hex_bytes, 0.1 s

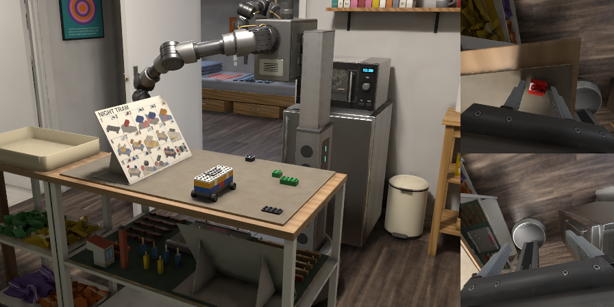R 60 287 2658, 0 100 0, 48 0 88, 110. L -414 608 2183, 0 100 0, 74 0 67, 47. Base. Camera 637, 0 29 96, 100 0 0

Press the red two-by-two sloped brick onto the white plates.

8008008008008008000007FA8097F8800800800CFB800800800
